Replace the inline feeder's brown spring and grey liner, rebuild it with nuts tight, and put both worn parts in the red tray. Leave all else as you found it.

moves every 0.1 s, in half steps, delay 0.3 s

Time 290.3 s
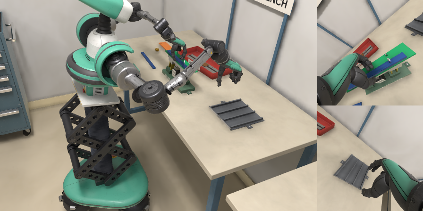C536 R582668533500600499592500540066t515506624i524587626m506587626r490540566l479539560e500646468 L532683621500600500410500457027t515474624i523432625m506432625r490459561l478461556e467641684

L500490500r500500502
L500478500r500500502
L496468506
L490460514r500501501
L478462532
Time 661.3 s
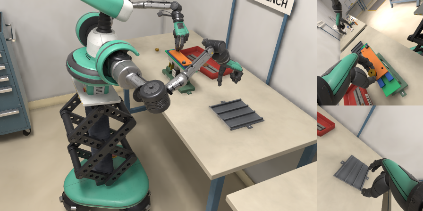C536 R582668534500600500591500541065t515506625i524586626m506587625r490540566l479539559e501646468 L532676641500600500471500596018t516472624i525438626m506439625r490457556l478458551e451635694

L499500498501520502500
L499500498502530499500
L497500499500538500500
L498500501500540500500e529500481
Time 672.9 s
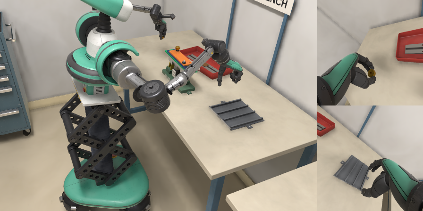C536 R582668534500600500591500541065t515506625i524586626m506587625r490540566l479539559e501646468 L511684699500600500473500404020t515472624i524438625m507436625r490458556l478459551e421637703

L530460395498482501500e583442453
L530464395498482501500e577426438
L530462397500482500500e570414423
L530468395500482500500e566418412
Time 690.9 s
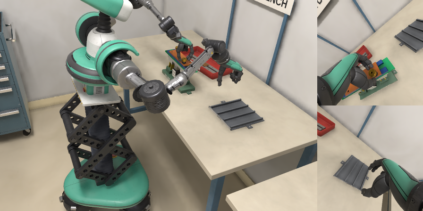C536 R582668534500600500591500541065t515506625i524586626m506587625r490540566l479539559e501646468 L539675604500600499412500452033t515477624i524429625m506429625r490460565l479461559e471615667

L497500499501390502500e548558427
L496502500501392502500e532536424
L497502499501410502500e511500426
L499498496500434500500e499482439
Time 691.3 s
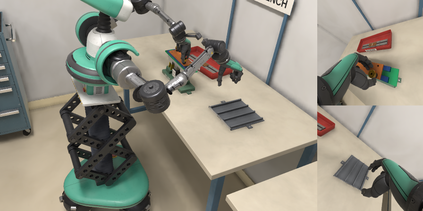C536 R582668534500600500591500541065t515506625i524586626m506587625r490540566l479539559e501646468 L540675604501600499471500404033t515477624i524429625m506429625r490460566l479461559e480616649

L497498499500464500500
L498498501500486500500
hold
hold
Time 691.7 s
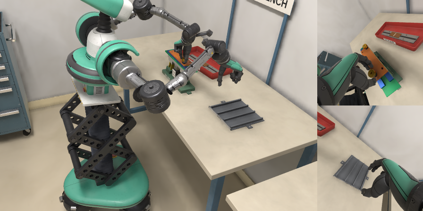C536 R582668534500600500591500541065t515506625i524586626m506587625r490540566l479539559e501646468 L539675604501600500529500404033t515477624i524429625m506429625r490460566l479461559e484619635

L500500500500502500500t500499500i500501500
Lt500495500i500504500m500504500
L499502498500502500500
L500502500500504500500t500496500i500504500m500504500
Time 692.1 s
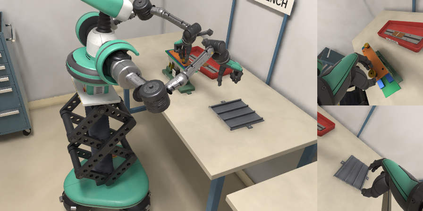C536 R582668534500600500591500541065t515506625i524586626m506587625r490540566l479539559e501646468 L539675604500600500531500405033t515477624i524429625m506429625r490460566l479461559e484619634

L500502500500508500500t500501500i500504500m500504500
L501500502500514500500i500504500m500504500
L500500500500524500500i500504500m500504500e498500518
L500498500500538500500i500504500m500504500e501508532
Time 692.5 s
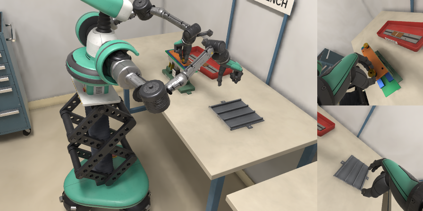C536 R582668534500600500591500541065t515506625i524586626m506587625r490540566l479539559e501646468 L539675604500600500529500404025t515474624i524434625m506434625r490460566l479461559e484619634

L500500500500564500500i500502500m500499500e498510554
L500498500500588500500t501495499m500501499e490504572
L500500500500602500500t501489498i499503499m500503499r500500497l500500498e477486577
L498500501500604500500t501486497i499505498m500506498
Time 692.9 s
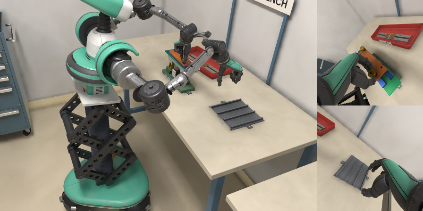C536 R582668534500600500591500541065t515506625i524586626m506587625r490540566l479539559e501646468 L539675604500600500508500400023t515475624i524437626m506437625r490460566l479461559e483619638

L498498501500604500500t500488497i499506498r500500497l501500497
L498498501500604500500t499488497i499507498m500506498r500500497
L499498503500604500500l501499498
L499498503501604502500r500500497l500500498
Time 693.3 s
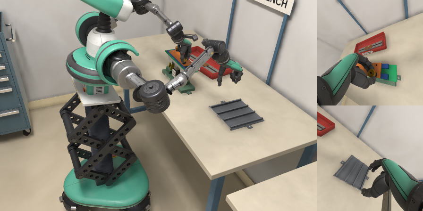C536 R582668534500600500591500541065t515506625i524586626m506587625r490540566l479539559e501646468 L539675604500600500440500420020t516473624i524437625m506437625r490460563l479461557e479618653

L498498501499606503500r500500497l500500498e460534577
L498500501498606501500
L498500501498604501500r500499497l500499498
L498498501498604501500e482550539
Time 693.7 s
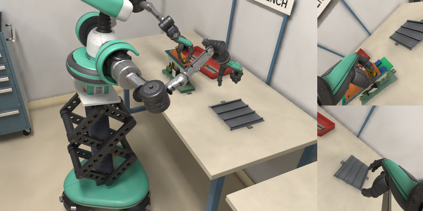C536 R582668534500600500591500541065t515506625i524586626m506587625r490540566l479539559e501646468 L539675604500600501402500482020t516472624i524437625m506437625r490460560l479460555e472621671

L501498502499604503500
L501498502498604501500t498489497r500499499l500499498
L501498502498606501500
L501498502497606503500
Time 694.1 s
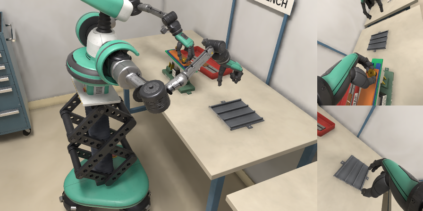C536 R582668534500600500591500541065t515506625i524586626m506587625r490540566l479539559e501646468 L539675604500600501416499554020t516472624i524437625m506437625r490459557l479459552e466630682

L501498502499606503500m500507497r499499499e552534445
L500498500499606503500
L498498501499606503500e555498418
L498498501500602504500
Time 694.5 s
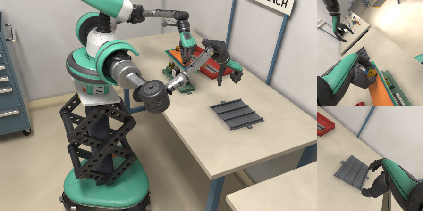C536 R582668534500600500591500541065t515506625i524586626m506587625r490540566l479539559e501646468 L539676604501600501474499597020t515472624i524437626m506437625r490458556l478458551e471642680

L500498500501584502500
L500498500501560502500
L498498501500532500500
hold
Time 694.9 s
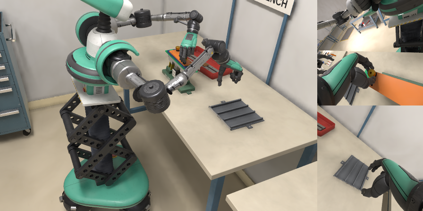C536 R582668534500600500591500541065t515506625i524586626m506587625r490540566l479539559e501646468 L539676604500600500545500589020t515472624i524437625m506437625r490458556l478458551e481643664

hold
L500496500503492501500t499491498i499505498m500505498r500499500
L500494500503480501500t500497499i500502499m500502499e492492518
L500494500500446500500t500501500i500499500m500499500r500501500
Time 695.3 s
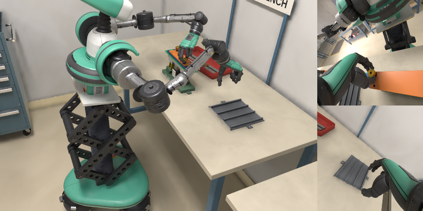C536 R582668534500600500591500541065t515506625i524586626m506587625r490540566l479539559e501646468 L539676604500600500562500578020t515472624i524438625m506437625r490458556l478458551e485643656

L500496500500412500500i500498500m500499500r500501500
L499498503500394500500t501501500i500498500m500498500e446498597
L499498503500390500500t501502500i500498500m500498500
L498498501497390499500t500505500i500494500m500494500r500500501l500501501e440472575
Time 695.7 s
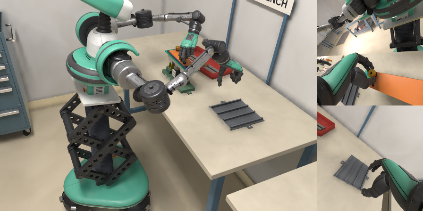C536 R582668534500600500591500541065t515506625i524586626m506587625r490540566l479539559e501646468 L540675604500600501540499592023t514474624i524436625m507436625r490458556l478458551e483643661

L499500498497390499500t500503500i499493500m500494500r500502503
L497502499499392498500t500501500i500496500m500496500r500501506l500501504
L497500499499394498500i500499500r500501504e465430515
L498498501499396498500m500501500l501501506
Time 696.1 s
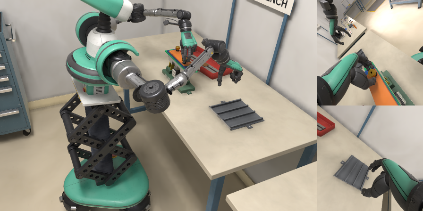C536 R582668534500600500591500541065t515506625i524586626m506587625r490540566l479539559e501646468 L539675604499600501464499593031t515477624i524432625m507431625r490458557l478459551e472640678

L500498500499396498500r500499504
L500502500498394501500l501501504
L502500499500390500500e525444440
L502500499500390500500r500500502
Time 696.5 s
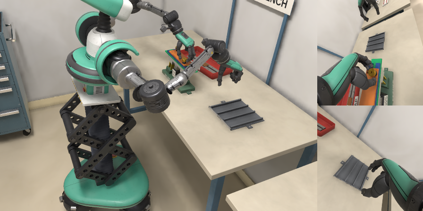C536 R582668534500600500591500541065t515506625i524586626m506587625r490540566l479539559e501646468 L539675604499600500410500544033t515477624i524429625m507429625r490460561l478460556e465627682

L502498499502390499500r500501501e538460413
L500500500500390500500r500501501
L497498499502390499500e541482402
L497500499501390502500
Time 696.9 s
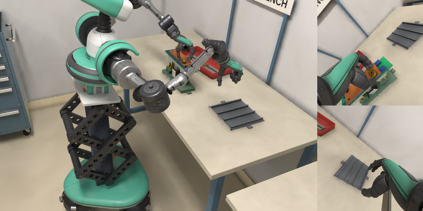C536 R582668534500600500591500541065t515506625i524586626m506587625r490540566l479539559e501646468 L539675604500600499404499470033t515477624i524429625m507429625r490459565l479461559e469616671

L499498496501390502500e549538418
L499502496501390502500e551568430
L497502499501392502500e534540424
L498502501501410502500e513502425
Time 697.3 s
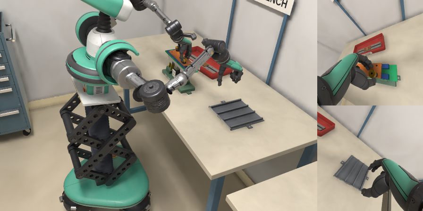C536 R582668534500600500591500541065t515506625i524586626m506587625r490540566l479539559e501646468 L540675604501600499453500412033t515477624i524429625m507429625r490460566l479461559e477613653

L497498499500434500500e500486442
L497498497498462501500e496490467
hold
hold
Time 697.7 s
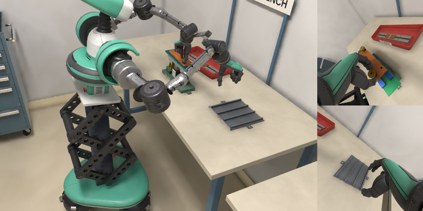C536 R582668534500600500591500541065t515506625i524586626m506587625r490540566l479539559e501646468 L540675604501600500520500402033t515477624i524429625m507429625r490460566l479461559e484620638

hold
Lt500499500i500502500m500502500
L498502501501502502500t500496500i500505500m500505500
Li500505500m500505500
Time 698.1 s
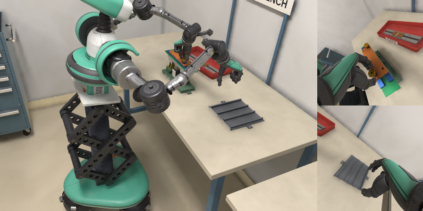C536 R582668534500600500591500541065t515506625i524586626m506587625r490540566l479539559e501646468 L539675604501600500531499405033t515477624i524429625m507429625r490460566l479461559e483619634

L500502500501504502500t500496500i500505500m500506500
L500500500500508500500t500501500i500505500m500506500
L500500500500514500500i500505500m500506500
L501498502500524500500i500503500m500500499e499500520
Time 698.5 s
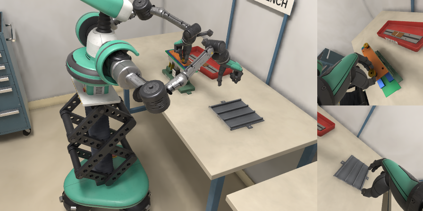C536 R582668534500600500591500541065t515506625i524586626m506587625r490540566l479539559e501646468 L539675604500600500530500405025t515474624i524434625m507434626r490460566l479461559e484619634

L500500500500538500500t501494499i499502499m500502498e501506532
L500500500500564500500t501489498i499504498m499504497r500500497l500499498e502518557
L500500500500588500500t501488497i499505498m499506498l501500497
L500500500500602500500t500491498r500500497l501500497e477486577
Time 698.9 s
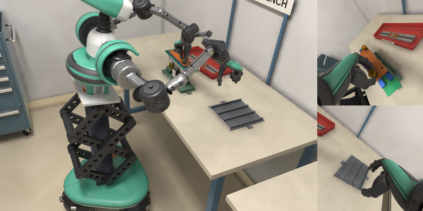C536 R582668534500600500591500541065t515506625i524586626m506587625r490540566l479539559e501646468 L539675604500600500517500401023t515476624i524437626m507437625r490460566l479461559e483618635

L500498500500604500500t500491498r500500497l501500498e464472577
L498500501500604500500t500489497i499506498r500500497l500500498
L498500501500604500500t499488497r500500497l500500498
L498498501500604500500r500500497l500500498
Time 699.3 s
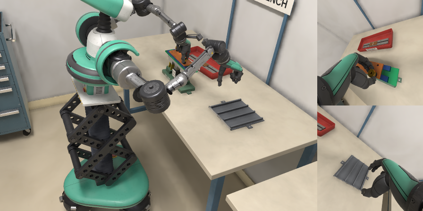C536 R582668534500600500591500541065t515506625i524586626m506587625r490540566l479539559e501646468 L540675604500600500456500410020t516473624i524437625m506438625r490460563l479461556e481619649

L498498501498604501500m500506498l500499498
L498500501498604501500r500499497l500499498
L498500501498604501500
L498500501500604500500e469546556
